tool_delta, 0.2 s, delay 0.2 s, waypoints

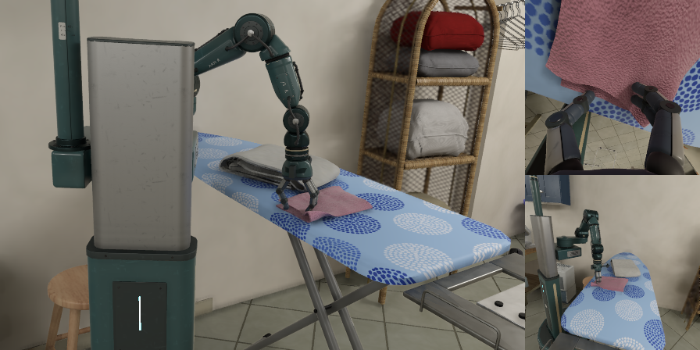R 117 466 1292, 9 100 -3, 92 -9 -37, 47, tips 0 -31 122, 10 31 123, -10 31 123. Camera 1385, 2 29 96, 100 -6 0

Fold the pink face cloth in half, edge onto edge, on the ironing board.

R494505503501498518533t500482499i500515500m500515500
